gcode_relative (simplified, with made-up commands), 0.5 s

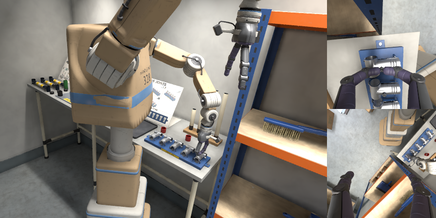R 364 -189 541, 0 0 -100, 0 100 0, 126, tips 0 -74 146, 0 74 147. L 399 126 48, 0 0 -100, -62 -78 0, 5, tips 0 11 129, 0 -10 130. Base. Camera 155 -788 670, 2 92 -39, 99 2 10

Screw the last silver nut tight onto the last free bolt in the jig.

T2 G91 G1 X-0.2 Y-0.3 Z2.9 A0.0 B0.1 C46.7 S16.0
T2 M100 (thumb) 0.0 4.3 0.0
T2 M100 (index) 0.0 -5.5 0.9
